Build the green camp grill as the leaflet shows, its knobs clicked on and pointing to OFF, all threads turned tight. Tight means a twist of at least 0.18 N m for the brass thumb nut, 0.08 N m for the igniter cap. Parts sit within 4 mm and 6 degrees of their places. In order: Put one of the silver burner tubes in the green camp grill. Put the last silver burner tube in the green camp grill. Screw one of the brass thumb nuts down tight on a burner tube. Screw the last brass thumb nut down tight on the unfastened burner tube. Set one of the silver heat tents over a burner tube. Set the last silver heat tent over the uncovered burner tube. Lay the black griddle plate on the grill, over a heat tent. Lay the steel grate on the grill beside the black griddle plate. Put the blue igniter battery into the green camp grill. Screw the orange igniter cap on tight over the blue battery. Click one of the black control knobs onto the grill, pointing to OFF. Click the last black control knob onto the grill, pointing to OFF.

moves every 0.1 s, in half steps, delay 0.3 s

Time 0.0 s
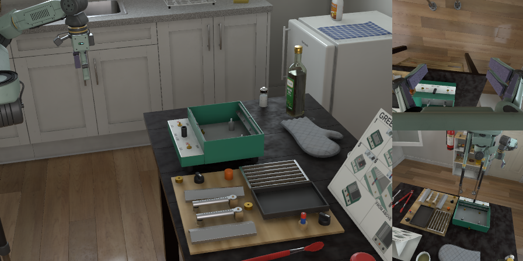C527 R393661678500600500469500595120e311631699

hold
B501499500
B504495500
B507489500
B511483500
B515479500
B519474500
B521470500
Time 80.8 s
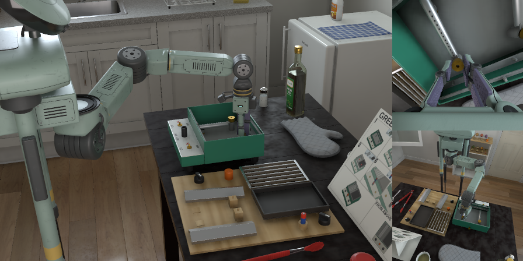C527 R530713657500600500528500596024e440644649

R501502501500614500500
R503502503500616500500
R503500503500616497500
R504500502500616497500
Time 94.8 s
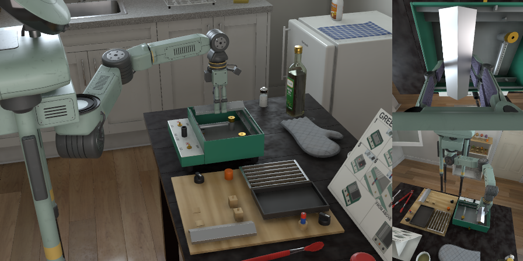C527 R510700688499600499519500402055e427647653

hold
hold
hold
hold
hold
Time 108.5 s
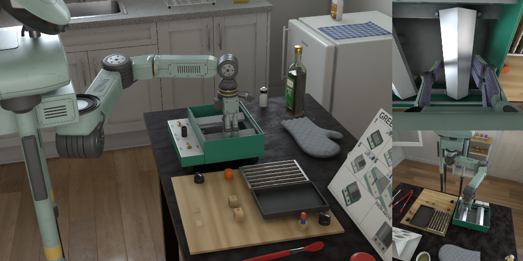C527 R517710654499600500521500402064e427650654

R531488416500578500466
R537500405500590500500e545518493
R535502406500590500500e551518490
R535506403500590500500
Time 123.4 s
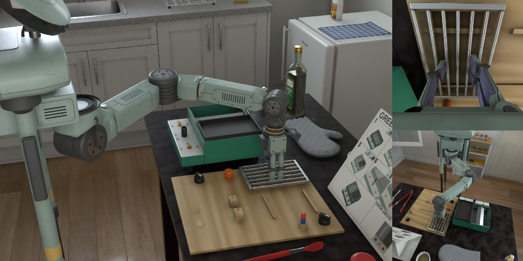C527 R551728614500600500517500401048e465660639

R492398515
R485398525
R473412544
R463438563
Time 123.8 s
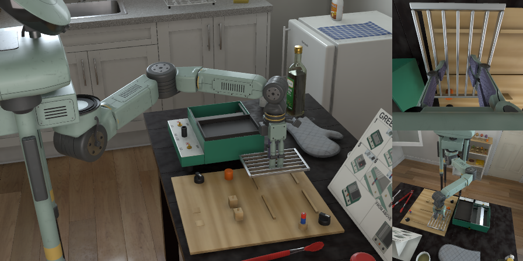C527 R551714615500600500517500401048e464653638

R455466581500498500500
R451486590
R446494597
R446496595501498501500
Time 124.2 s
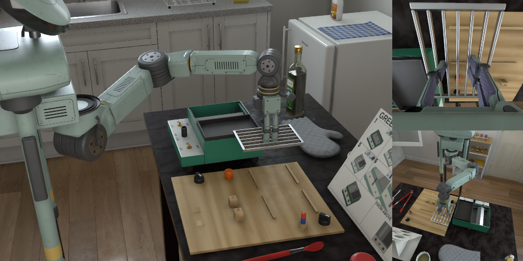C527 R546696624500600500517500401048e457644640

R446496595
R446494595
R445494596
R448494593500498500500
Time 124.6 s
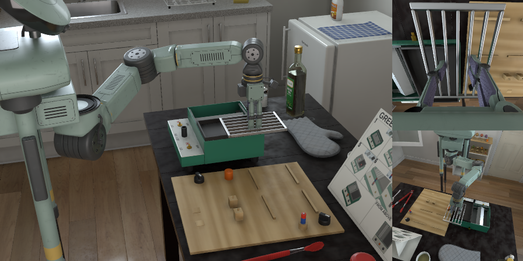C527 R535695644500600500518500402048e445644647

R446496595
R448496593
R449494589
R452496583501498499500
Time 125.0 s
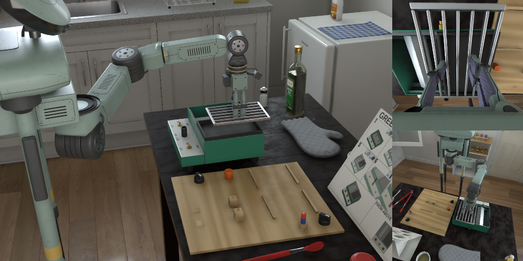C527 R524694664500600500519500402048e436644650

R463506563
R479516536
R492512515
R497504506
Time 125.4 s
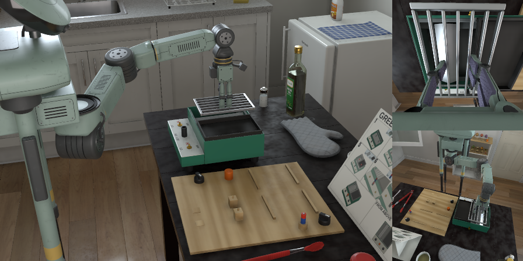C527 R513694684500600499520499402048e430645652

hold
hold
hold
hold
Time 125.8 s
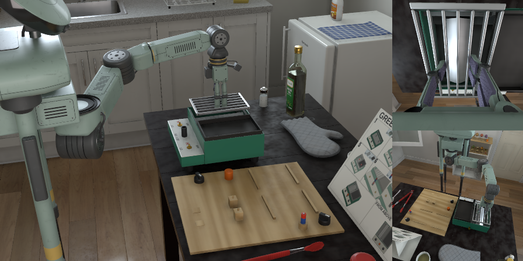C527 R510697689500600500520500402048e428647653

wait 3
R499514499
R497530500
R497532500
R499522499
R499516499
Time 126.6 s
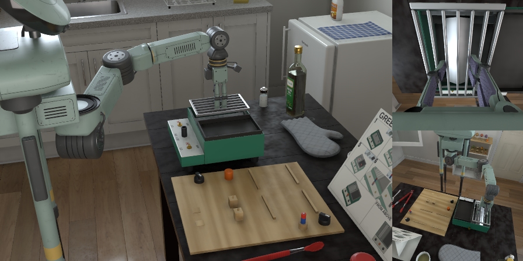C527 R510699689500600500520500402048e428647653

R500516500
hold
hold
hold
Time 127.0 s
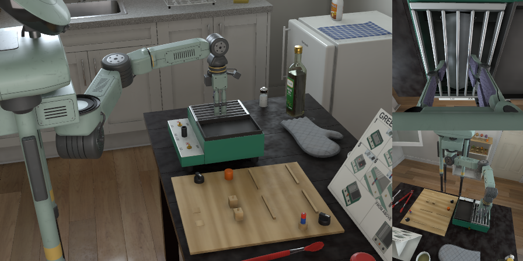C527 R510704689500600500520500402048e427650654

R500502500500500500510
R500502500500500500504
hold
hold
hold
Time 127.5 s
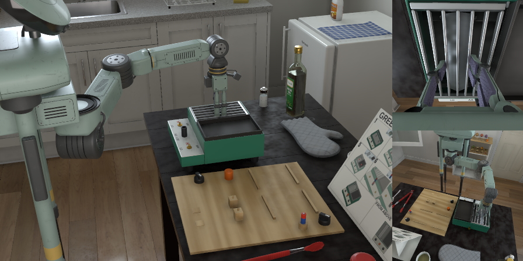C527 R510705689500600500520500402049e427651654

hold
R500472500
R502448493500500500476
R515448464
R526466431
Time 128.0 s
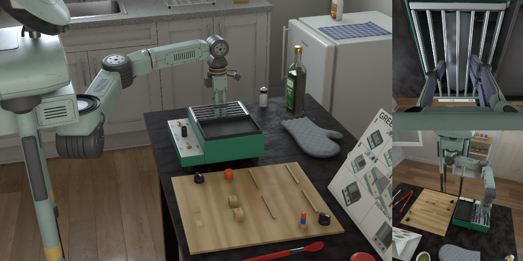C527 R510705689500600500520500402052e427651654

R537482411
R540494402
R541500398
R538500398e526500495
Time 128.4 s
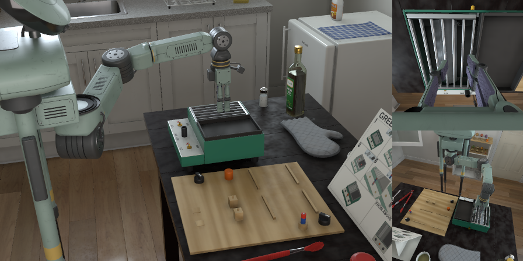C527 R514696679500600500520500402037e428646653

R540500397
R540500399
R541500398
R540500397
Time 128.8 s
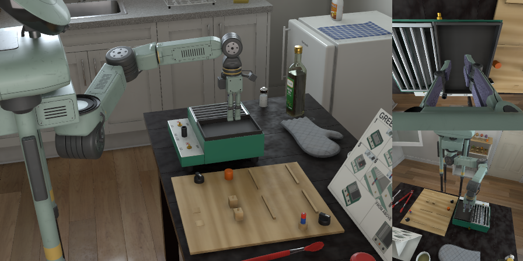C527 R522695657500600501520501402028e431644652

R540502397
R540504399
R540508399
R540512399
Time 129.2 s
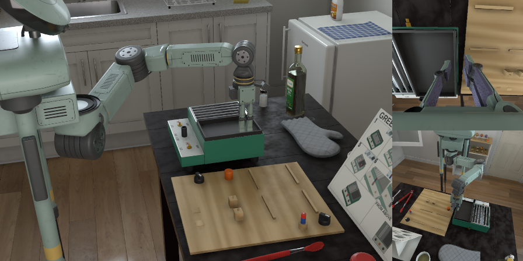C527 R530695635500600500520500402028e440643649

R540516402
R540518399
R538518401
R540516399
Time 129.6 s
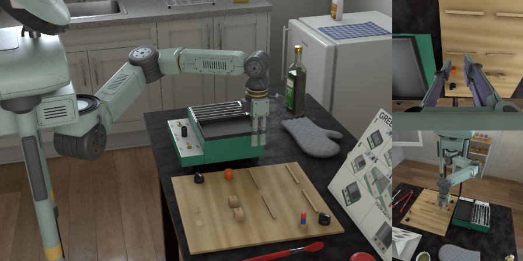C527 R538697614500600500520500402028e451642643

R540516402
R540516402500500500500
R540518399
R540518399
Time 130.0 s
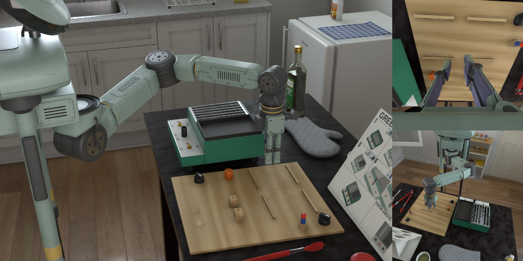C527 R547701592500600500520500402028e465643635

R538516401
R538516401
R538516406
R535518412
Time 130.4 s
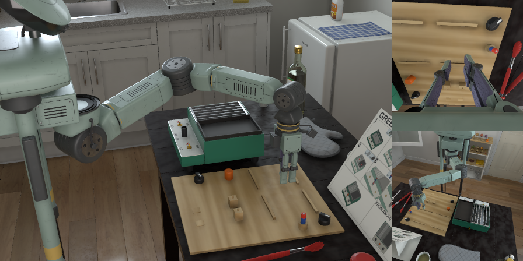C527 R555705570500600500520501402028e478645622

R526522434
R515526461
R508518482
R503506494
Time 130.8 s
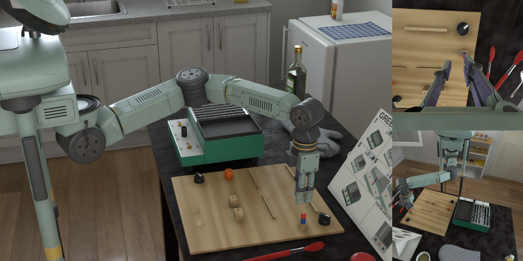C527 R562709550500600501520501402028e490647606

R500500500
hold
hold
hold
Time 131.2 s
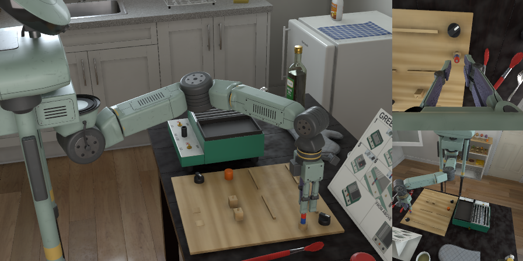C527 R564712547500600500520500402028e492650602

hold
R499516501
R497532503
R497542503
R499538501
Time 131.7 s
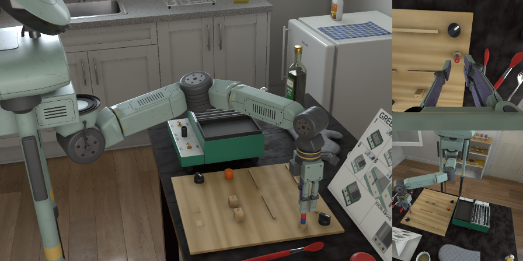C527 R564712547500600500520500402028e492650602

R500524500
hold
R500500500
R500500500500500500472
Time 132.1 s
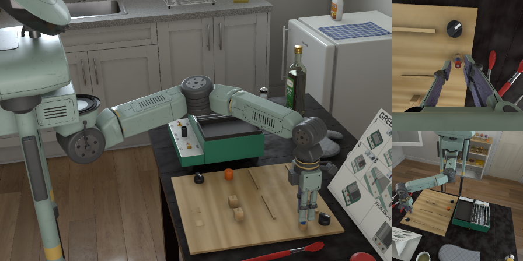C527 R563720547500600500520500402028e492653603

R500500500
hold
hold
hold
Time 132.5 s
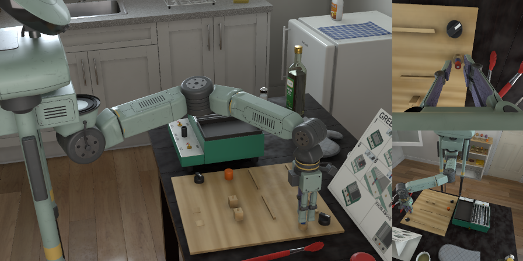C527 R564720547500600500520500402024e492654603

hold
hold
hold
hold
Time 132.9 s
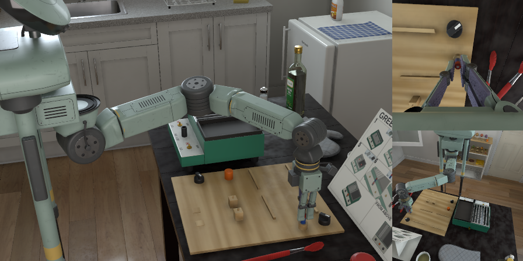C527 R563720547500600500520500402012e492654603

hold
R500478500
R497454503
R484442521
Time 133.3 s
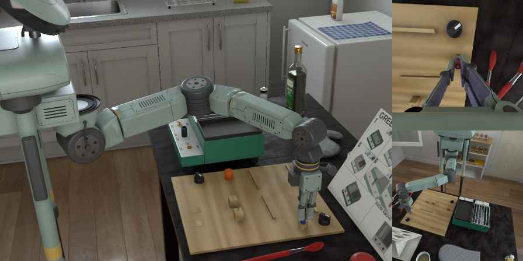C527 R563720547500600500520500402011e492654603

R469444540e472474543
R454454565e457480568
R441466580e444480580
R437474584
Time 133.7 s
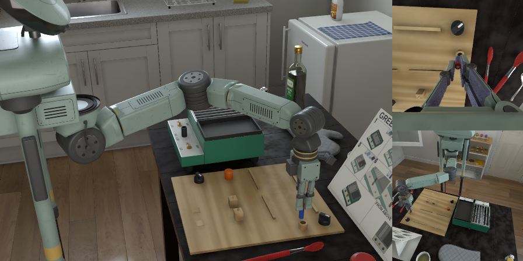C527 R561711550501600501520500402011e491649604

R435476586
R434476587
R435476589
R436476587
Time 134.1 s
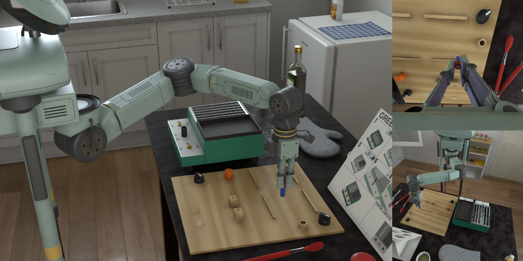C527 R549704567501600500520500402011e480645621

R435474586
R434474587
R435474586
R438476586
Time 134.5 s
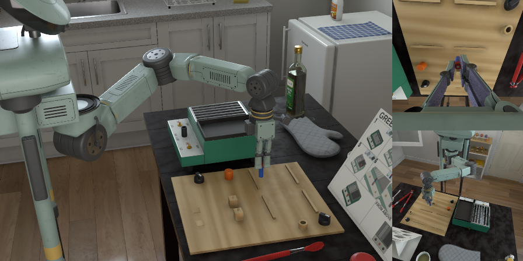C527 R536698586501600500520500402011e463641635

R438476586
R435476586
R435476586
R436476587
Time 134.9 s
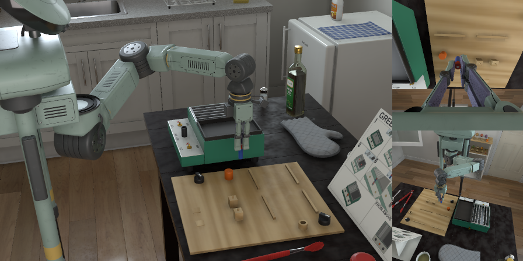C527 R522693604500600500520500402011e445639646

R438478586e420508515
R435486586
R434492587
R435498589
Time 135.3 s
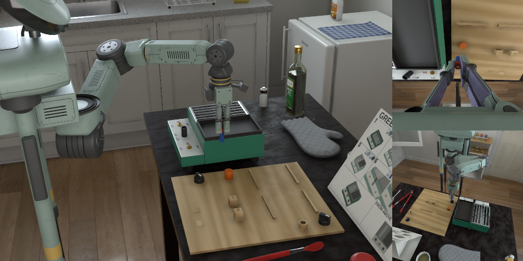C527 R509688623500600500520500402011e426639651

R434500590
R435500586
R435502589
R439508582e444500490
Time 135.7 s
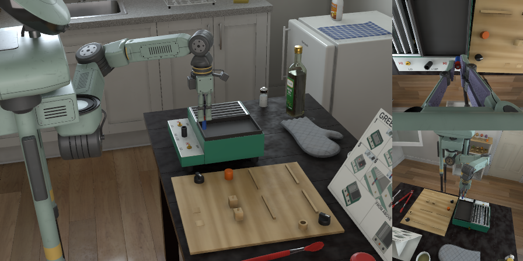C527 R495686642500600500520500402011e408641653

R447518572e448488486
R466530546e468498492
R487540518e483512499
R499530501
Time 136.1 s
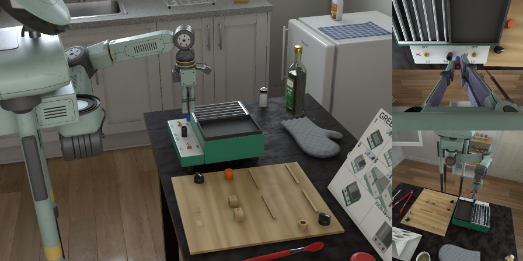C527 R481687660500600500520500402011e394644652

R500510500
hold
R500500500
hold
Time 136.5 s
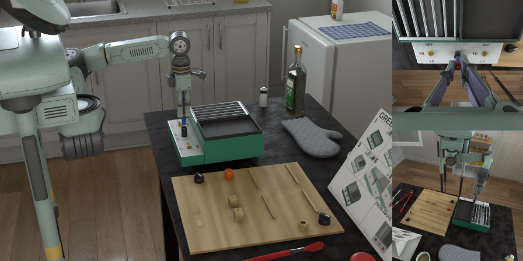C527 R478694664500600500520500402011e390645652

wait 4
R500508500
R501516501
R501520501499500501500
R500518500
R500510500
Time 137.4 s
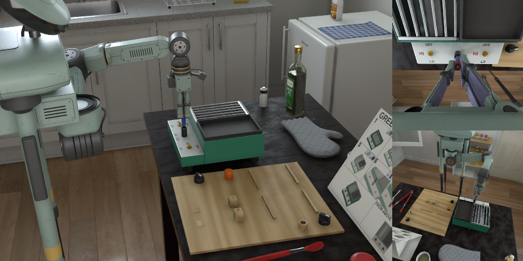C527 R478695664500600500520500402011e390645652

hold
hold
R500518500
R500534500
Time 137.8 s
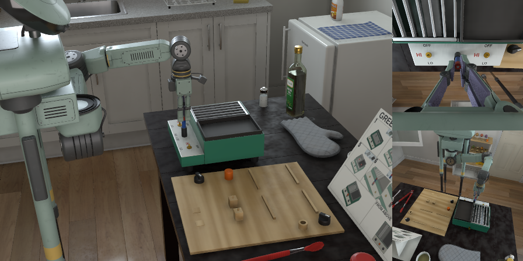C527 R478698664499600500520500402011e390646652

R500536500
R500526500
R500514500
hold
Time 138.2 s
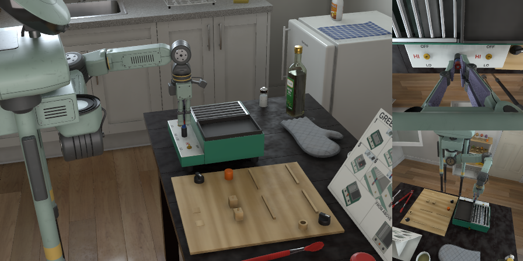C527 R478702664499600500520500402011e390648652

hold
R499500499500500500513
hold
R500500500
hold
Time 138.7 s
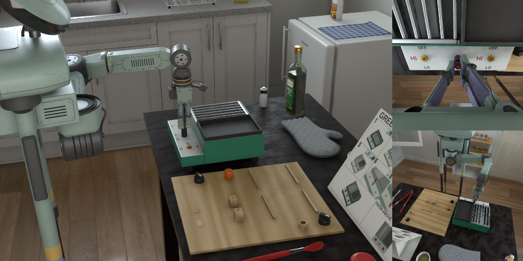C527 R478705664499600500520500402011e390650653

hold
hold
hold
hold
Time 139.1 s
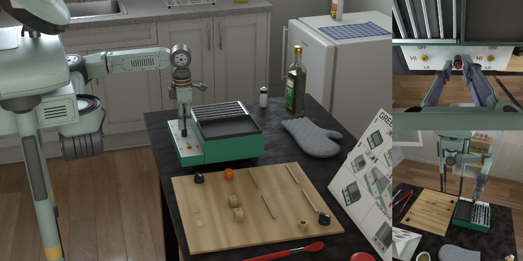C527 R478705664499600500520500402024e389650653

R500472500
R504446493501496499522
R522450465501474499500
R543472435500448500500
R558488415500434500500
R564496407500428500500
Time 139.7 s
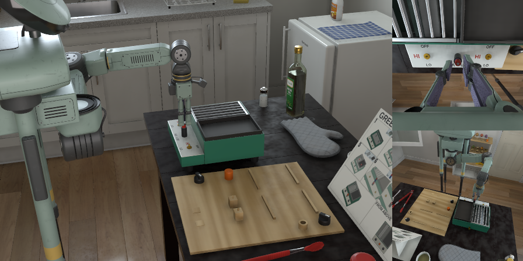C527 R479699664500600500521500402025e390647652

R564500404500426500500
R564502404497426500500e571472497
R565500406499426499500e578500504
R565502414500428500500e581502501
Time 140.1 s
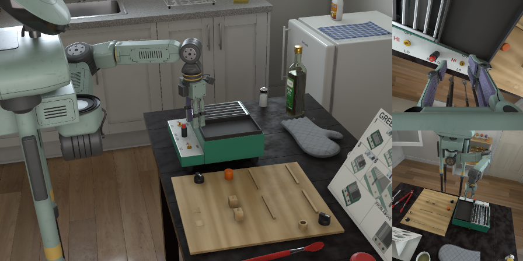C527 R489695647500600501561501421046e399639652

R566520424499432499500e584500495
R563540438499440499500e579526500
R551568455499454499500e563546506
R539586471500468500500e549546506
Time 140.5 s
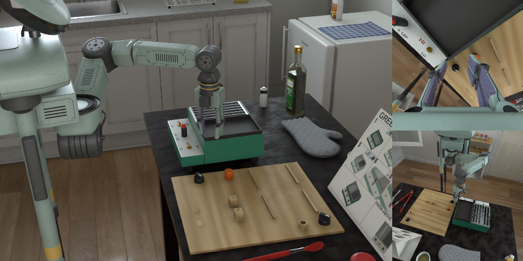C527 R503696627500600501593501463046e416636651

R523576484500480500500
R513556490499488499500
R506532497
hold
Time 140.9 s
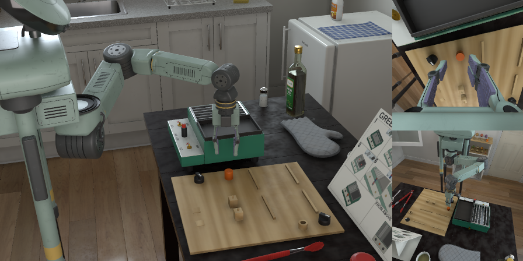C527 R514709617499600500600501498046e431643651

hold
hold
hold
hold
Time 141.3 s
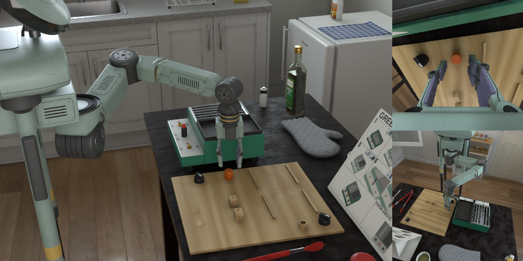C527 R516717616500600500600500503046e433646652

hold
R497506500500490500500
R494512500500482500500
R497522500
R499530499500496500500
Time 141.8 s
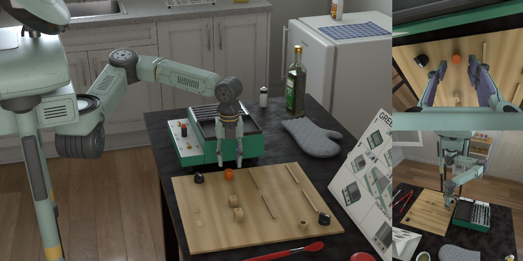C527 R516717616500600500600500503046e433646652

R500532500
R500530500
R500518500
hold
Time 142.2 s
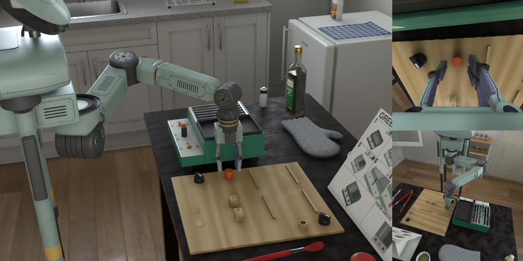C527 R515722616500600500599500511046e433648652

hold
R500500500500500500460
R500500500500500500460
R500500500500500500460
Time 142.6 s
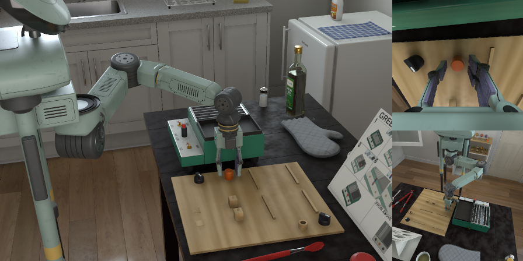C527 R515725616500600500599500511046e434650652

R500500500500500500460
hold
hold
hold
